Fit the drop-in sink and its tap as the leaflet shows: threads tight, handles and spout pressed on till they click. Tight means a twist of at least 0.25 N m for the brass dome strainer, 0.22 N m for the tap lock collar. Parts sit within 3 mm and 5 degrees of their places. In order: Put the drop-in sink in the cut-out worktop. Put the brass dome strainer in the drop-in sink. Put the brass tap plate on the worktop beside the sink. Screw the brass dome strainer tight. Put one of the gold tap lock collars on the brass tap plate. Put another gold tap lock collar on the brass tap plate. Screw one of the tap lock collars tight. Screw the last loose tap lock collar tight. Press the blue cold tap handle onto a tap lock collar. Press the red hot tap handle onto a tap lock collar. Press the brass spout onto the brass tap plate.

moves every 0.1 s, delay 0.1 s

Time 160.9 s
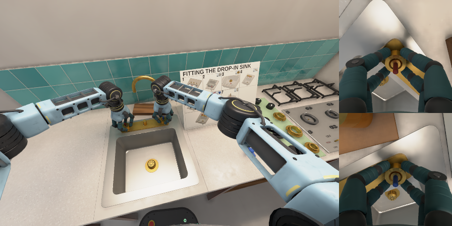C548 R492631355500600500597500478016t519484632i519516631m481516632r481483631e549568304 L443631344500600500549500587014t519515632i519485632m481483632r481517632e401560282 E495548

R501500498500555500500t500505499i500494498m500492498r500504499 L501500499500552500500t500484492i500523487m500523488r500476488
R501500498500562500500t500512496i500483493m500482493r500513494 L501499499501559500500t500488495i500518491m500518492r500482492
R501499498500564500500t500517493i500475488m500475488r500521489 L501498499501562500500t499487495i500519491m500519491r500481491
R501499499500565500500t500518491i500473486m500473486r500525487 L501498499501563500500t499487494i500521489m500521489r500479489
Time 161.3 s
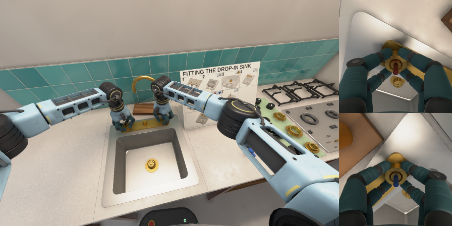C548 R492632355500600500569500428012t519487631i519515631m481514631r481487630e549569304 L443632344500600500587500548007t520511629i519488630m481487630r481514630e401560282 E495548

R501499499500565500500t499517492i500474487r500523488 L501498499500563500500t499485493i500524487m500524488r500476488
R501498498500565500500 L501498499500563500500
R501498498500565500500 L501498499500563500500
R501498498500566500500 L501498499500563500500m500523488
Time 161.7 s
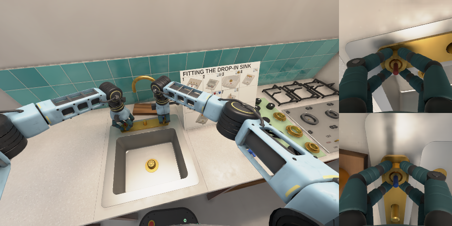C548 R492632355500600500514500401010t520488630i519514630m481513630r481488630e549569304 L443632344500600500599500490006t520511629i519488630m481487630r481513630e401560282 E495548

R501498498500566500500 L501498499500563500500
R501498498500565500500 L501498499500563500500
R501498498500565500500 L501498498501563500500t499489495i500520490m500519491r500480491e501496501
R501498498500562500500 L501498498501559500500t498491496i500516492m500515493r500484493
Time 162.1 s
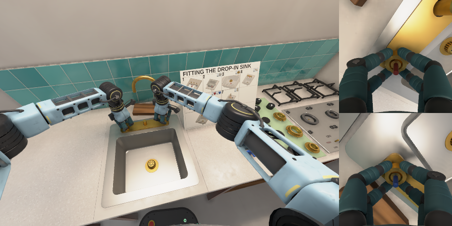C548 R492632355500600500438500422010t520488630i519514630m481512630r481488630e549571303 L443632344500600500564500423006t520510629i519488630m481488629r481513630e401559282 E495548

R501498498500546500500 L501498498500544500500t498490496i500519491m500517492r500481492
Lt497489495i500522489m500519490r500478489
Lt497488494i500524487m500522488r500475487
hold
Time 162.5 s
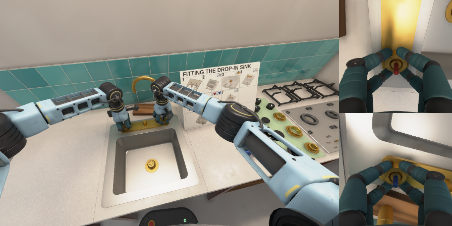C548 R492632355500600500409500458009t519487630i519513630m481512630r481489630e549571303 L443632344500600500525500403004t521508629i519488630m481489629r481514630e401559282 E495548

hold
hold
R501498498500513500500t499519491i500472484m500472484r500526485
R501498498500526500500t499519490i500471483m500471482r500527484
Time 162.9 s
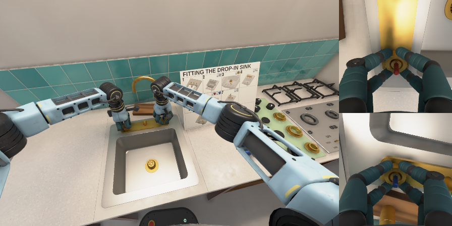C548 R492632355500600500408500460008t520488630i519512630m481512630r481489630e549571303 L443632344500600500523500403004t521508629i519488630m481489629r481514630e401559282 E495548

R501498498500536500500e496505498
R501498498500538500500
R501498498500529500500
hold
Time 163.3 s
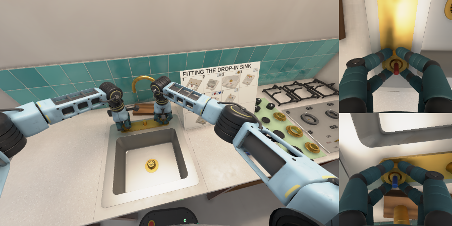C548 R492632355500600500400500497004t521490629i519511630m481511630r481489629e548572302 L443632344500600500523500403004t521508629i519488630m481489629r481514630e401559282 E495548

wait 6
R501497498
hold
hold
E493499
E470497
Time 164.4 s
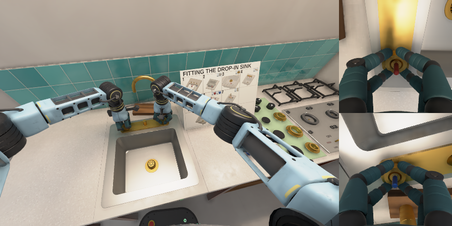C549 R492632355500600499400500502004t521490629i519511630m481511630r481489629e548573302 L443632344500600500523500403004t521508629i519488630m481489629r481514630e401559282 E495548

E436494
E402490
E377488
R502496498 E367486
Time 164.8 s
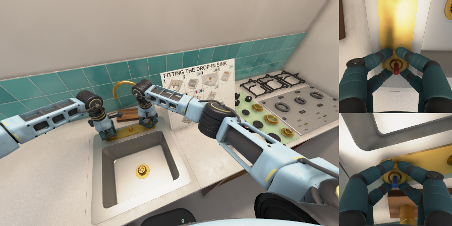C547 R459632347500600500403500475004t521490629i519511630m481511630r481489629e527573312 L414632324500600500549500413004t521508629i519488630m481489629r481514630e391559253 E479547

E374487
R502497498500502501500 E398489
E433493
hold
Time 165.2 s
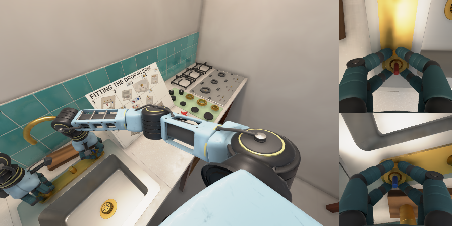C544 R406634311500600500427500431004t521490629i519511630m481511630r481489629e484574314 L379634269500600500585500447004t521508629i519488630m481489629r481514630e393560196 E450544

hold
hold
hold
hold
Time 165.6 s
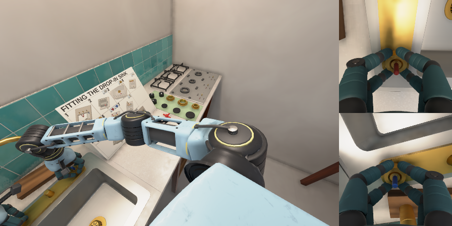C543 R400634303500600500433500426004t521490629i519511630m481511630r481489630e477575312 L376634259500600500589500454004t521508629i519488630m481489629r481514630e396560187 E446543

hold
Lt498489494
R503496499500501500500t498512494i500479488m500478488r500521489 Lt498494496i500518491m500516492r500481491
Rt498499499i500495497m500495497r500504497 Lt498505500i500503497m500501498r500495497
R503495499500502500500t498487502i500511501m500511501r500490501 L502496499t498515502i500490500m500489501r500508500
R503485499t498485502i500514501m500515501r500486501 L502487499t498517503i500487501m500486502r500510501
R504472500t499485501i500516501m500516501r500486501 L503475498501501501500t498517503i500486502m500485502r500511501
R510459503501501502500t499491501i500510501r500488501 L503460495502500502500t498508501i500492501m500491501r500507501
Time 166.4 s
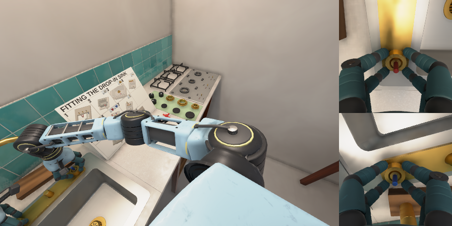C543 R400630303500600500432500426030t519476631i519522631m481523631r481477631e476574313 L376631259500600500589500454031t519524631i519477631m481478631r481523631e395559186 E446543

R518452508503500504500t500498500i500503500m500503500r500496500 L504450490504499505500t499502500i500497500m500497500r500503500
R534454516505498507500m500499500r500500501 L507448479507496509500t500498500
R549461521507497510500t500502500r500503500 L512451469510494513500i500501500r500499500
R561469524508496512500 L515456461512492516500t500499500m500501500
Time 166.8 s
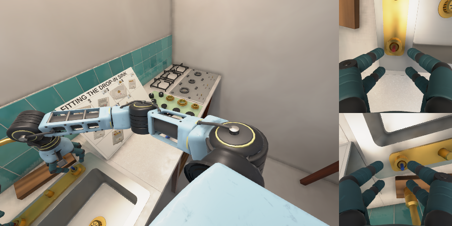C543 R408616307493600504433498426036t519474631i519526631m481526631r481474631e485571325 L377616254492599507590510457035t519525631i519474631m481474631r481526631e396553175 E446543

R566473526509496512500 L517460459513492517500
R567476527509496512500 L516463459513492517500
R566478527508496511500 L515466461513492516500
R566481527507496509500 L512472466511493514500
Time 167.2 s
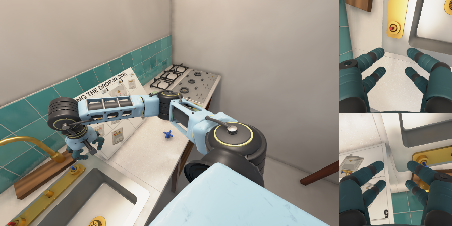C543 R424608315480597512436496423035t519475631i519526631m481525631r481475631e501572337 L381604244474595518589530466034t518525631i519475631m481475631r481525631e399551160 E446543

R567484528506496507500 L510478473508494511500
R567487528505496504500 L506486483505496507500
R567490529504496502500
R567494529503496499500 L502497497
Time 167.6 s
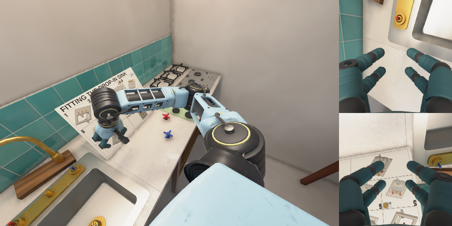C543 R447603325470594518441496420035t519475631i519526631m481525631r481475631e532568346 L383597235462589525586544475034t518525631i519475631m481475631r481525631e405550145 E446543

R567498530502496496500
R567501529500496493500
R567504529499496491500
R567507529498496489500
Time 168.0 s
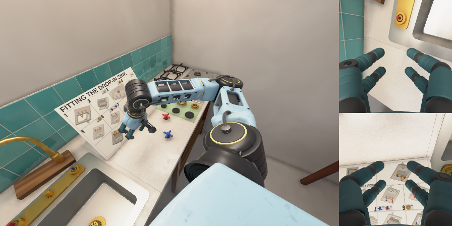C543 R468603335474595518444500417035t519475631i519526631m481525631r481475631e556558343 L383597235462589525586544475034t518525631i519475631m481475631r481525631e405550145 E446543

R566508529497497487500
R565510528497497486500
R562510527497497486500
R553508523497497488500
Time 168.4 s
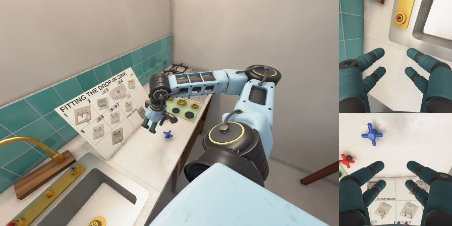C543 R488606344486598514448505415035t519475631i519526631m481525631r481475631e572546334 L383597235462589524586544475034t518525631i519475631m481475631r481525631e405550145 E446543

R542506518498498491500
R527504511499499494500
hold
R506500502
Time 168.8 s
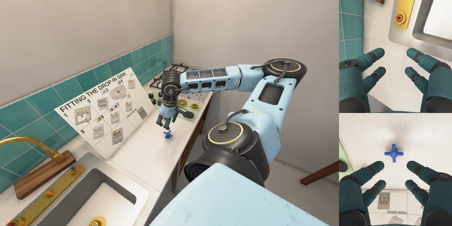C543 R499608349494599512450507414035t519475631i519526631m481525631r481475631e577542329 L383597235462589524586544475034t518525631i519475631m481475631r481525631e405550145 E446543

hold
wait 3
R500500499
R499501499 L499500498
hold
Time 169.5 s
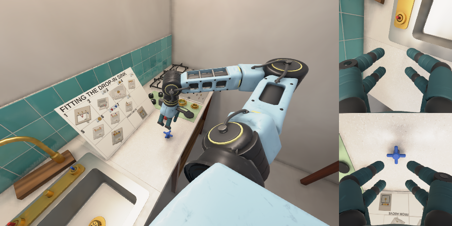C543 R500608349495599512450508414035t519475631i519526631m481525631r481475631e577542329 L383597235462589524586544475034t518525631i519475631m481475631r481525631e405550145 E446543

R499501499
hold
hold
hold
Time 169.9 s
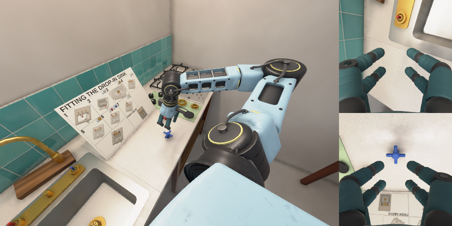C543 R499608349495599512450508414035t519475631i519526631m481525631r481475631e577542329 L383597235462589524586544475034t518525631i519475631m481475631r481525631e405550145 E446543

R500509501498500499500t500505500i500495500m500496500r500505500
R500520503495500498500
R499534506492500496500t500505500m500496500
R498543508491500496500t500501500i500499500m500499500r500501500
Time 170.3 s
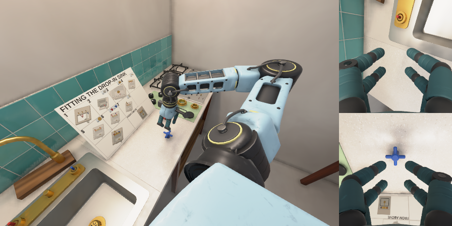C543 R499612350496600509450506414027t519479631i519522631m481522631r481479631e576543330 L382597235462589524586544475034t518525631i519475631m481475631r481525631e405550145 E446543

R498546507492500496500t500506498i500491497m500491497r500509497
R499544504t500501500i500498500m500498500r500502500
R500538501t500508498i500489497m500489497r500511497
R501531499499500500500t500498501i500502501m500502501r500498501
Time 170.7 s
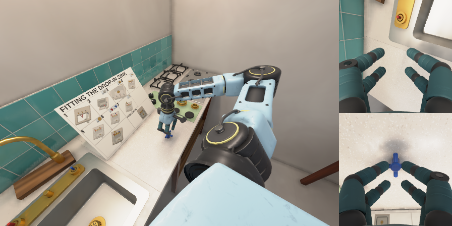C543 R498626352500600500450500413019t519482630i519517630m481518630r481483630e570549335 L383597235462589524586544475034t518525631i519475631m481475631r481525631e405550145 E446543

R501520499t500498501i500502501m500502501r500497501
hold
hold
hold
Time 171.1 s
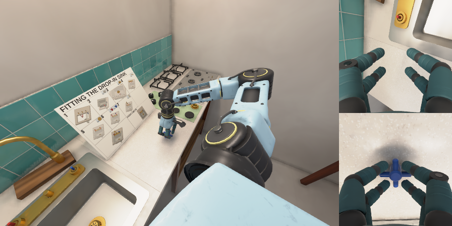C543 R498633352500600500450500413021t519481631i519518631m481518631r481482631e568551336 L383597235462589524586544475034t518525631i519475631m481475631r481525631e405550145 E446543

hold
E502501
E518502
E546504
E581507
E612510
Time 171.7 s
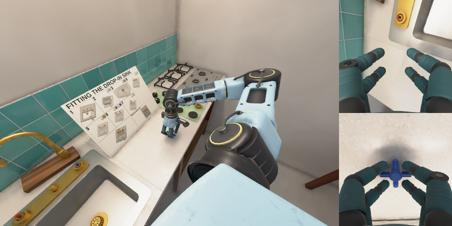C544 R506633352500600500445500417021t519481631i519518631m481519631r481481631e575551332 L383597242463589527585544470034t518525631i519475631m481475631r481525631e400550151 E449544

E631512
E635513
E622512
E595509
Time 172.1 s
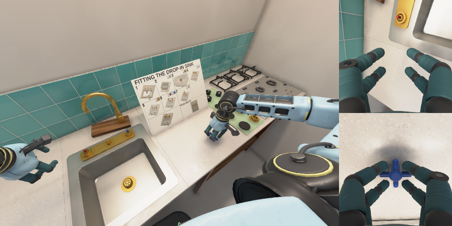C547 R572631330500600500408500460021t519481631i519518631m481519631r481481631e619550276 L410596304484589542555544429034t518525631i519475631m481475631r481525631e375549218 E482547

E559506
hold
hold
hold
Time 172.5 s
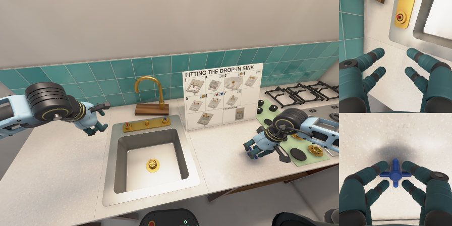C548 R596631309500600500401500485021t519481631i519518631m481519631r481481631e628549245 L432596326495589545535544417034t518525631i519475631m481475631r481525631e376549251 E497548

hold
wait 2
R500500499500499500500t500505500i500496501m500496501r500504501
hold
Rt500506500i500496500m500496500r500505500
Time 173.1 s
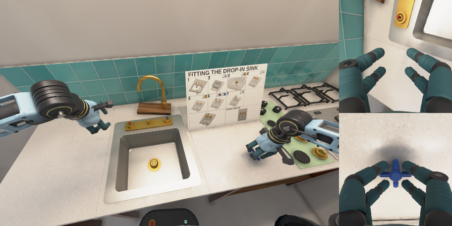C548 R597631308500600500401500485016t519484631i519516631m481517631r481483631e628549243 L433596326495589545534544417034t518525631i519475631m481475631r481525631e376549253 E497548

Rt500506500i500494500m500494500r500506500
R499499498501500499500t500506500i500494500m500494500r500506500
Rt500506500r500506500
Rt500501500i500499500m500494500r500506500
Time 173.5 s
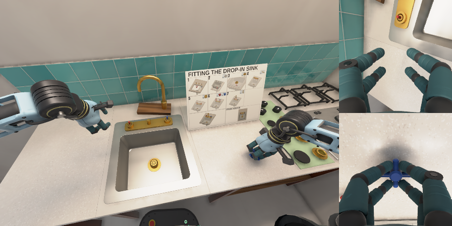C548 R596631308500600500401500485006t519490632i519512632m481512632r481489632e628549243 L433596326495589545534544417034t518525631i519475631m481475631r481525631e376549253 E497548

R500500499500500500500t500503498i500495498m500496498r500504498
Rt500506497i500489496m500491496r500509496
Rt500509495i500485493m500487493r500513493
Rt500509496r500513493
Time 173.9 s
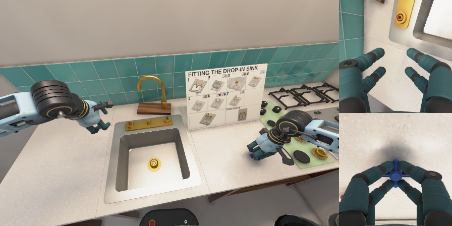C548 R596631308500600500401500485005t519490631i519511632m481511631r481490632e628549243 L433596326495589545534544417034t518525631i519475631m481475631r481525631e376549253 E497548

R500497499r500513494
R500487499
R499473499
R494457501502500500500
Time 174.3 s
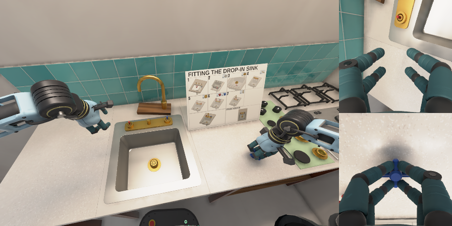C548 R597628308500600500401500485003t519491631i519510631m481510631r481490631e628548242 L433596326495589545534544417034t518525631i519475631m481475631r481525631e376549253 E497548

R485446504504500500500
R469450510508500501500
R453460515512499502500
R440472519515499502500
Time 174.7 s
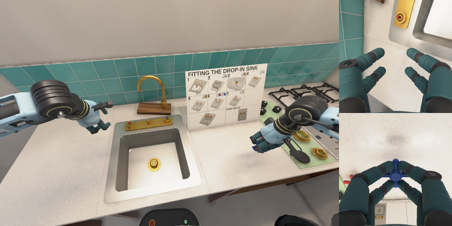C548 R591614310500600506401501485003t519491631i519510631m481510631r481490631e628546241 L433596326495589545534544417034t518525631i519475631m481475631r481525631e376549253 E497548

R434479522517499503500
R432483523518500503500
R431486523517500503500e488530548
R430488523515499503500
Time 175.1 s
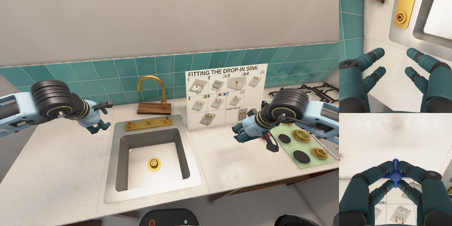C548 R571607317498597523401502485003t519491631i519510631m481510631r481490631e627553249 L433596326495589545534544417034t518525631i519475631m481475631r481525631e376549253 E497548

R429491524512499503500
R429494524509499504500
R429497525
R430500525502499504500
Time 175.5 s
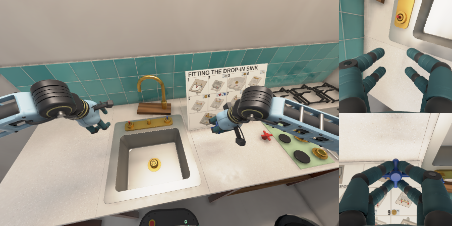C548 R545605326494593535401500484003t519491631i519510631m481510631r481490631e616566273 L433595326495589545534544417034t518525631i519475631m481475631r481525631e376548253 E497548

R430503525499499503500
R430507524496498503500
R430509524494498503500
R432511524493498503500
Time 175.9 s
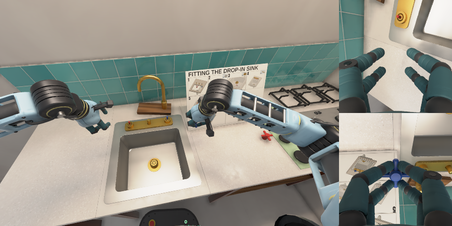C548 R523606335491594532402497483003t519491631i519510631m481510631r481490631e597573290 L433595326495589545534544417034t518525631i519475631m481475631r481525631e377548252 E497548

R435511524492498503500
R444509520493499503500
R455507516494499503500
R472505509
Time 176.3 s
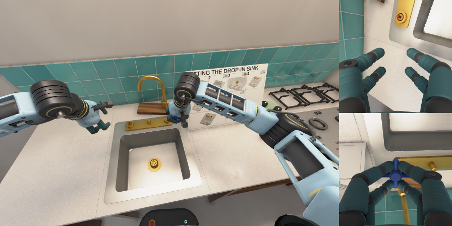C548 R506609341489596525402493482003t519491631i519510631m481510631r481490631e582574297 L433596326495589545534544417034t518525631i519475631m481475631r481525631e377548252 E497548

hold
hold
hold
hold
